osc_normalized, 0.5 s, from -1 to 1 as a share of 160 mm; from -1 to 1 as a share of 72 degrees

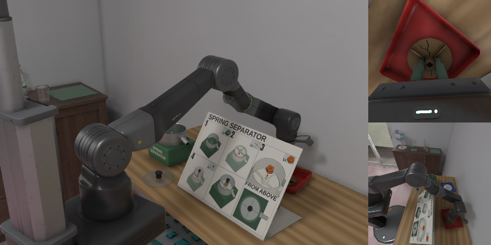R 730 -234 26, 0 0 -100, -81 -59 0, 25. Base. Camera -568 -758 777, 74 57 -37, 61 -79 0

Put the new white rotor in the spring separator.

[0.002, -0.001, 0.087, 0.000, 0.000, 0.000, 0.22, 0.000, 0.000, 0.000]
